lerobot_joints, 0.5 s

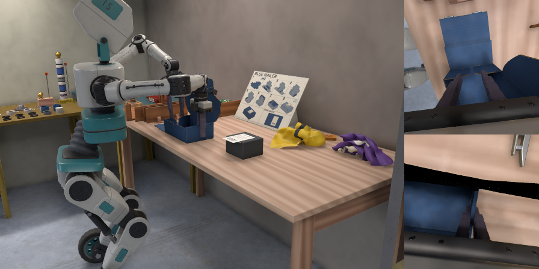R joints 97 35 -98 96 -85 85 -132, 478 -151 31, 1 0 -100, 22 -98 0, 8. L joints 124 24 -120 108 -63 64 -7, 414 69 83, 3 -9 -100, 98 22 1, 51. Torso joints 240. Base. Camera -41 -1755 536, 30 91 -29, 95 -31 -2
{"right_j1.pos": 96.9, "right_j2.pos": 34.8, "right_j3.pos": -98.5, "right_j4.pos": 96.2, "right_j5.pos": -85.1, "right_j6.pos": 84.8, "right_j7.pos": -131.9, "right_grip.pos": 7, "left_j1.pos": 124.0, "left_j2.pos": 24.2, "left_j3.pos": -119.7, "left_j4.pos": 107.8, "left_j5.pos": -63.1, "left_j6.pos": 63.7, "left_j7.pos": -7.1, "left_grip.pos": 40, "t1.pos": 239.6, "forward.pos": 0.0, "left.pos": 0.0, "turn_left.pos": 0.0}

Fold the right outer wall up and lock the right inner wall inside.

{"right_j1.pos": 96.9, "right_j2.pos": 33.2, "right_j3.pos": -99.5, "right_j4.pos": 95.3, "right_j5.pos": -86.3, "right_j6.pos": 85.5, "right_j7.pos": -131.5, "right_grip.pos": 6, "left_j1.pos": 127.3, "left_j2.pos": 19.1, "left_j3.pos": -115.4, "left_j4.pos": 107.7, "left_j5.pos": -65.2, "left_j6.pos": 67.4, "left_j7.pos": -14.8, "left_grip.pos": 9, "t1.pos": 238.6, "forward.pos": 0.0, "left.pos": -0.1, "turn_left.pos": 0.0}
